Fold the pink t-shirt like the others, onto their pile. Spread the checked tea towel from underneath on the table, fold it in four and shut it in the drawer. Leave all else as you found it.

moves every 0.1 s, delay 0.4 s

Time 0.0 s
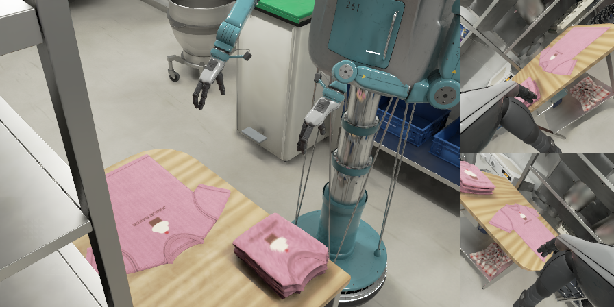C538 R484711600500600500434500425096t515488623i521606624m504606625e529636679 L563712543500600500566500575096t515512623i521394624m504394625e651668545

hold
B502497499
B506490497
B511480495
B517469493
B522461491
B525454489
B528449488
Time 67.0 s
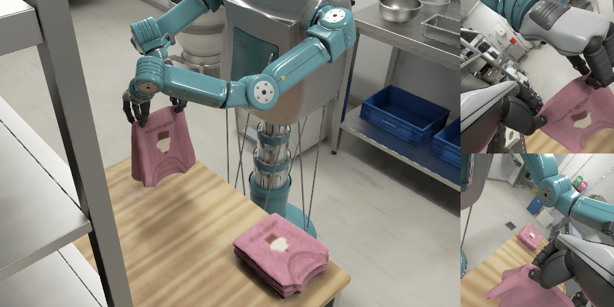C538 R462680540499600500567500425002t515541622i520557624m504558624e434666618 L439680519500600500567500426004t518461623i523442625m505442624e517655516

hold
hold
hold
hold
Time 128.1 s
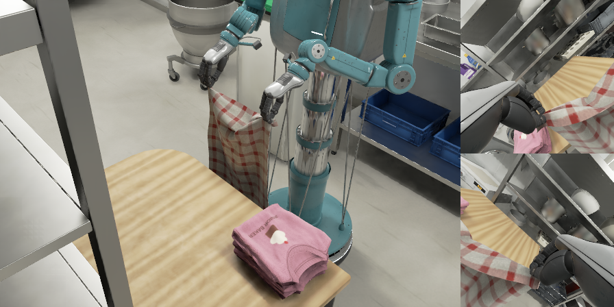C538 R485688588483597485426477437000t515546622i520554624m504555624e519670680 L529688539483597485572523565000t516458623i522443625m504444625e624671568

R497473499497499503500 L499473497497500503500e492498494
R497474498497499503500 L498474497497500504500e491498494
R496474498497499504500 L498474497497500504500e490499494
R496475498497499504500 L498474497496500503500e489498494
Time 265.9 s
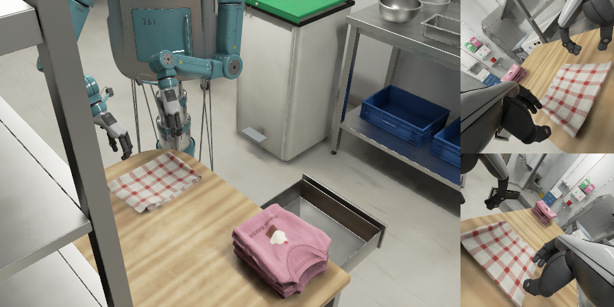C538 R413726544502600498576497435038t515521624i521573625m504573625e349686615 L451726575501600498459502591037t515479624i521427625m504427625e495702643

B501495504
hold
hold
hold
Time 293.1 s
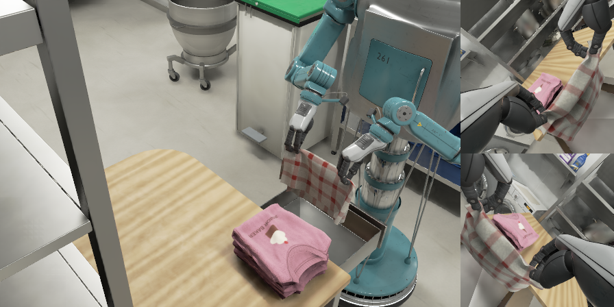C538 R550710530492599493439490421002t513541623i522556624m504560625e562697618 L581710497492599493586510550000t519459623i524444625m505444625e671696500

R496507494499501501500 L495507493
R496508494499501501500 L495507494
R495508493 L495508493499501501500
R495509493 L495509493
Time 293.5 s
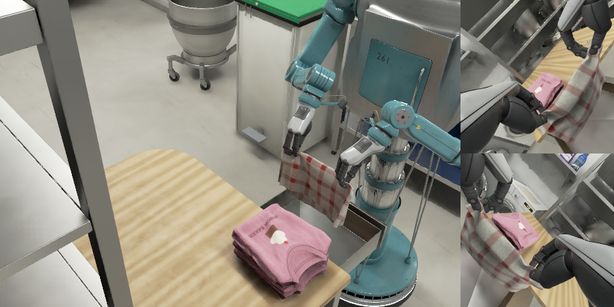C538 R548712528492599493439489421002t513541623i522556624m504560625e562697618 L580712495491599492586511549000t519459623i524444625m505444625e671696500

R495510494499500501500 L495510493
R495510494 L495510493499500501500
R495510494499501501500 L494510493
R495511494 L495512494499500501500
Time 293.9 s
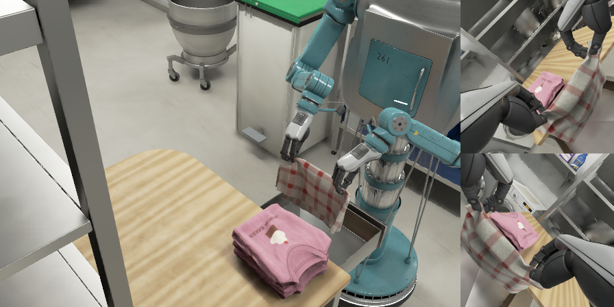C538 R546716525491599492439488422002t513541623i522556624m504560625e562697617 L577716492491599492586512549000t519459623i524444625m505444625e671696500

R495512494499501501500 L495512494499501501500
R495512494 L495512494
R496512494499500501500 L495512494499500501500
R496513494498500501500 L496513495
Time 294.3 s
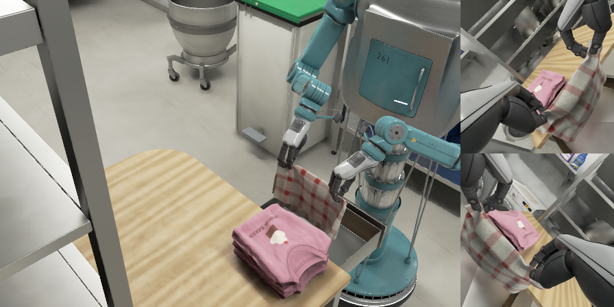C538 R544720523489599491438486422002t513541623i522556624m504560625e563697616 L575720489490599491586513549000t519459623i524444625m505444625e671696500

R496514495498500501500 L496514495499500502500
R496515496499500502500 L496515495498500502500
R496515496499500502500 L497516496
R497516496498500501500 L497516496499500501500
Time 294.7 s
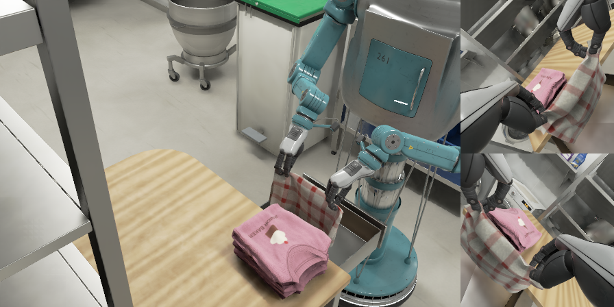C538 R542725520488599490438484423002t513541623i522556624m504560625e564698615 L573725486488599490586515548000t519459623i524444625m505444625e671696500

R497516496498500501500 L497516496499500502500
R497516496499500502500 L497516496498500502500
R497516496499500502500 L497516496498500502500
R497516497498500501500 L497516497
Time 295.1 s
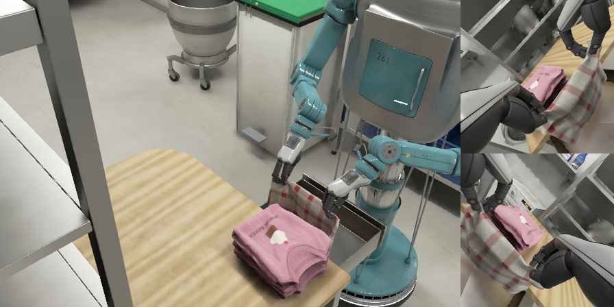C538 R540732518486598488439482423002t513541623i522556624m504560625e565698615 L571732484487598488586518548000t519459623i524444625m505444625e671697502

R497516498498500501500 L497516497499500502500
R496516498498500502500 L497517498498500502500
R497517497 L497517497
R498517497499500501500e501500497 L498516498499501501500
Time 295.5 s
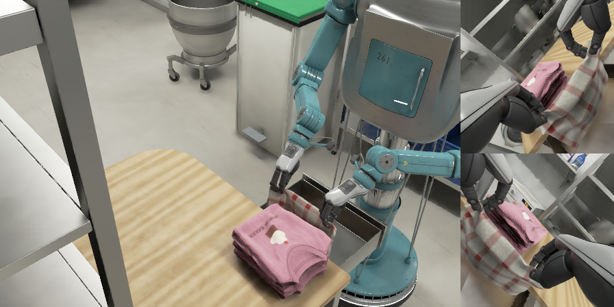C538 R539739516484598486439479424002t513541623i522556624m504560625e567699615 L570739482484598486586521547000t519459623i524444625m505444625e671697503

R499515499499500501500 L499514499499501502500
R500513501 L501514501499500501500
R504512504 L504512504
R507511507 L507511506501500499500
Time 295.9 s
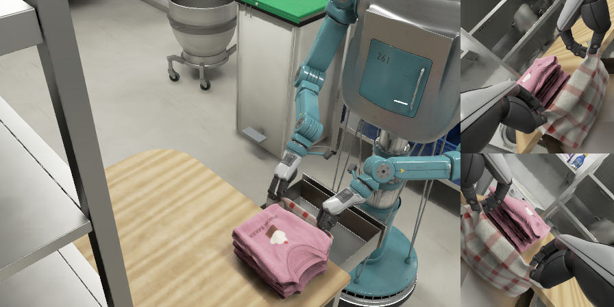C538 R538746515482597484439476424002t513541623i522556624m504560625e569699614 L568746481482597484585523547000t518459623i524444625m505444625e670698506

R509510508501500499500 L509510507
R509509508502500498500 L509509507501500498500
R508508507502500498500 L509508507502500498500e505500500
R508508507502500498500 L508508507502500498500e505500499
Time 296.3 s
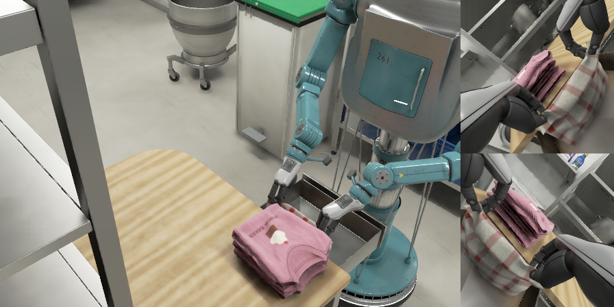C538 R538751516481597483440475424002t513541623i522556624m504560625e570700614 L569751482481597483585524546000t518459623i524444625m505444625e670699508

R508507507502500498500 L508507507502500498500
R507506507502500498500 L507506507502500498500
R507506507502500498500 L507506507502500498500
R507506507502500498500 L508506507502500498500
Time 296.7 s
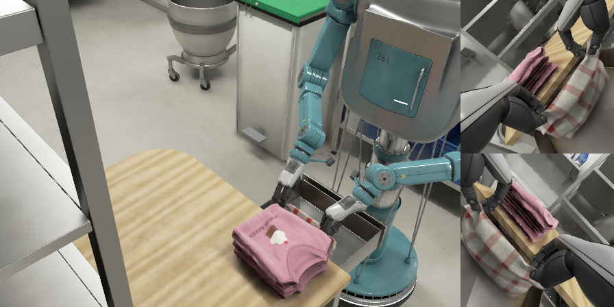C538 R542755519484598485439478424002t513541623i522556624m504560625e572701616 L573755485484598486586521547000t519459623i524444625m505444625e673700509

R507505507501500498500 L508505507501500498500
R507503506501500498500 L507504506501500498500
R506503506 L506503505501500498500
R506503505501500499500 L505503505501500498500
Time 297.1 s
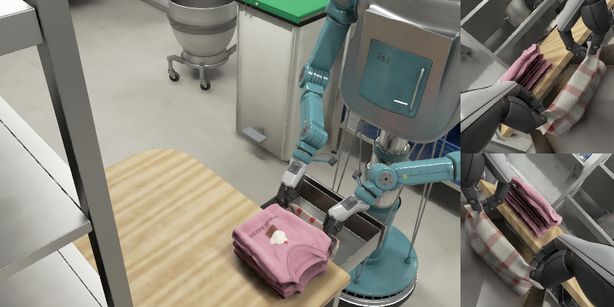C538 R546758522487598488439483423002t513541623i522556624m504560625e573701618 L576758488487598488586517547000t519459623i524444625m505444625e675700510

R504502503501500499500 L504502503501500499500
hold
hold
hold
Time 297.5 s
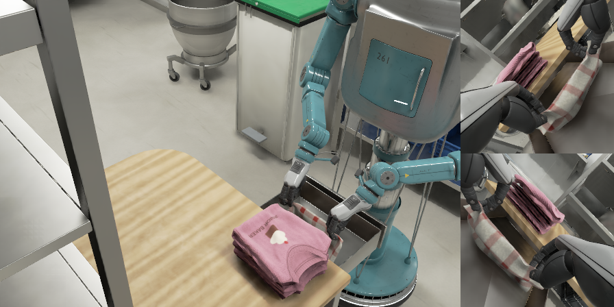C538 R548760525489599490438485423002t513541623i522556624m504560625e575702620 L579760491489599490587514548000t519459623i524444625m505444625e677701511

hold
hold
hold
hold
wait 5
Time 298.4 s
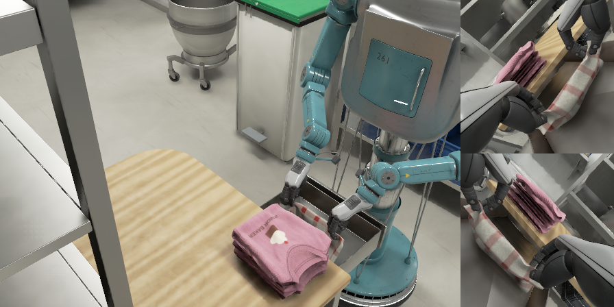C538 R549760525490599490438486423002t513541623i522556624m504560625e575702621 L580760491490599491587513548000t519459623i524444625m505444625e678701511

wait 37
R502502502501500499500 L502502502501500499500
R504504504502500498500 L504505504
R506506506502500498500 L506506506502500498500
R506507506502501498500 L506506506502500497500
R506507507502501497500 L507507506502500497500t500477489
R507508507503500497500 L507509507503500497500
R508509508503500497500 L508509508503500497500
R508509508503500497500 L508509508503500497500
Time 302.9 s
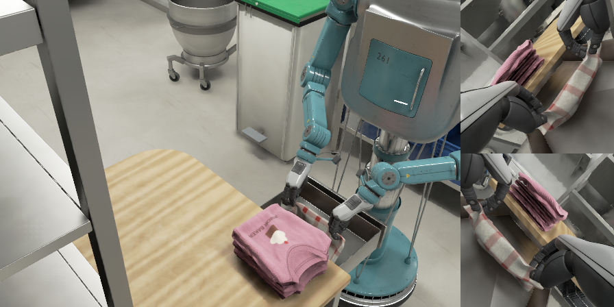C538 R551762527492599492438489422002t513541623i522556624m504560625e575702621 L581762493491599492587511548000t518459623i524444625m505444625e678701511

R508509508503500497500 L509510508503500497500
R508510508503500496500 L509511507503500497500
R509511507503500496500e498500501 L509511507503500497500
R509511508504500497500 L508510507503500496500
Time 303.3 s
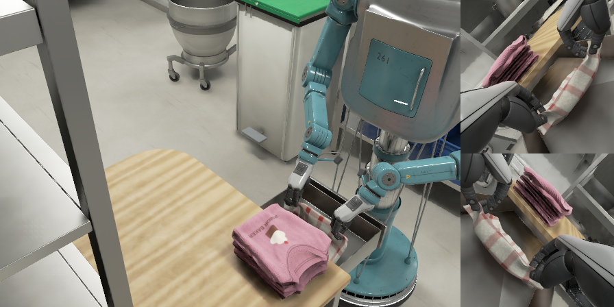C538 R554765530496600496437494422002t513541623i522556624m504560625e576702622 L585765496496600496587505548000t519459623i524444625m505444625e679701512

R508511508504500496500 L508511508503500496500
R508511508503500496500 L508511508504500496500
R508511507503500496500 L508512508504500496500
R509512507503500496500 L508511507503500497500
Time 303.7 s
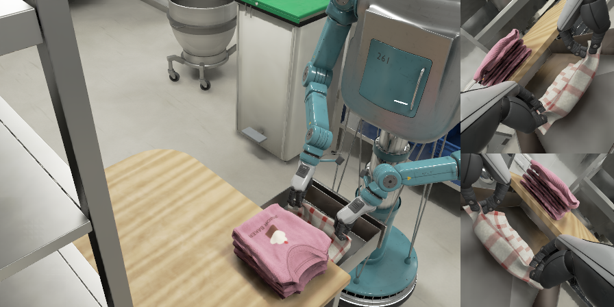C538 R558769534501600501437501422002t513541623i522556624m504560625e577703623 L588769500500600501587500549000t519459623i524444625m505444625e680702513

R508512507503500497500 L508511507503500497500
R507511507503500497500 L507511506503500496500
R506511506503500497500 L506511506503500497500
R506510505503500497500 L506511505503500497500
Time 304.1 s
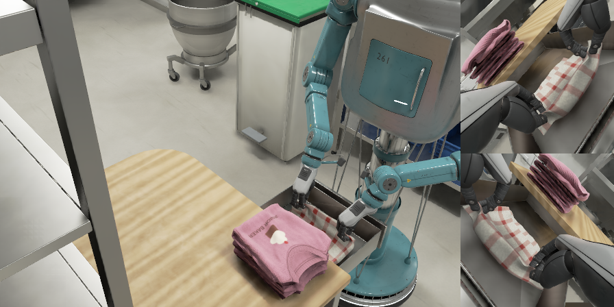C538 R562774537506600506437508423002t513541623i522556624m504559625e577703623 L592774503506600506587492548000t518459623i524444625m505444625e680702514

R506510504503500497500 L506510505502500497500
R505509504502500497500 L505509504502500498500
R504509504502500498500 L504509504502500498500
R503507503501500498500 L503508503502500498500
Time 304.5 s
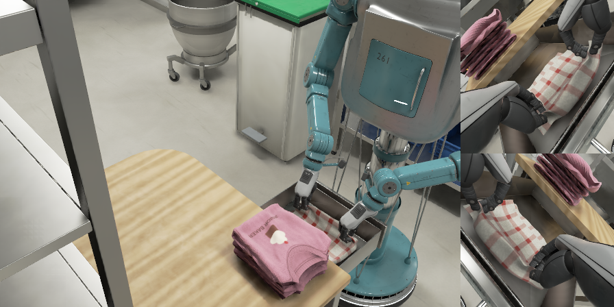C538 R565779540511599510438515423002t513541623i522556624m504559625e578703623 L595779506511599510587486548000t518459623i524444625m505444625e680702515

R502505502501500499500
R500502501 L501502500
hold
hold
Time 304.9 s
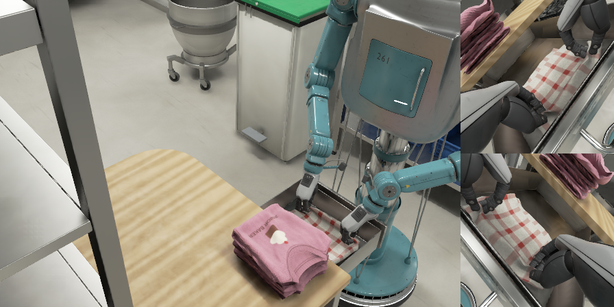C538 R567783542515598514438520424002t513541623i522556624m504559625e579703622 L598783508514598513586481547000t518459623i524444625m505444625e679702515

hold
Rt505519492i498488495m500492497 Lt500480491i496514494m500506497
Rt503506498i498498499m500499499 Lt498494497i497504497m500498499
Rt502490501i499509501m500506500 Lt497510501i498492500m499490501
Rt502485501i499512501m500509500 Lt498516501i499488500m499488501
Rt502483502i500513501m500510501 Lt498518502i499487501m499489501
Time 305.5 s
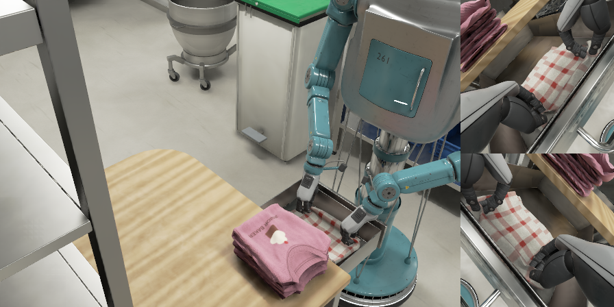C538 R568784542515598514438521424002t513541623i522555624m504559625e579703621 L598784509515598514586480547000t518459623i524444625m505444624e678702515

Rt501489501i500507501m500508501 Lt499511501i500492500m500494500
Rt500496501m500505501 Lt500504500i500498500m500498500
hold
Rt500501500 Lt500499500
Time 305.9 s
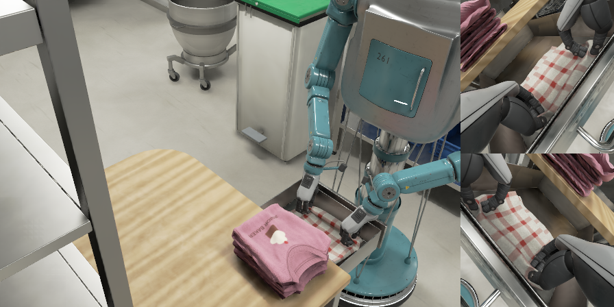C538 R568784542515598514438521424014t515534623i521562625m504563624e579703621 L598784509515598514586480547012t516465623i521438625m504437625e678702515

hold
Rm500500501
Rm500499500
hold
R500499500i500499500 L500499500
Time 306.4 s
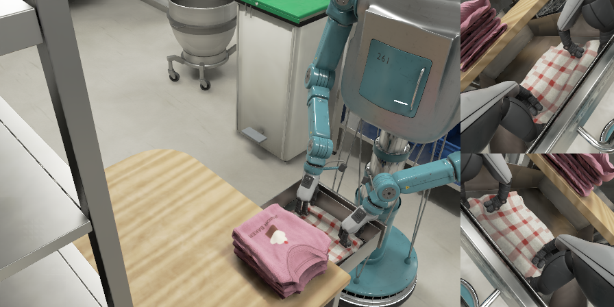C538 R568784542515598514438521424030t515525625i521569626m504571625e579703621 L598784508515598514586480547028t515475624i521432625m504432625e678702515

R499495499m500499500 L499494499
R499489499 L499489499
R498485498m500499500 L498484498e503497493
R497482498499500500500i500501500 L498482498e503497492
R497480498 L497479498499500500500
R498478498499500501500 L497478498499500501500
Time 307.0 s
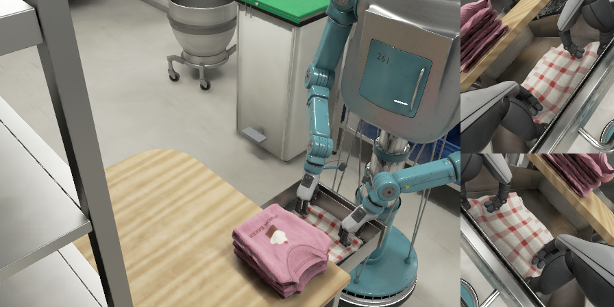C538 R567783542515598514438521424029t515525624i521568626m504569625e579703622 L598783508515598514586480547028t515475624i521432625m504432625e679702515

R498477498498500502500 L497477498498500502500
R498477498498500502500 L498477498498501502500
R498477499498500502500 L499477498498500502500
R498477499498500503500 L499477499498500502500
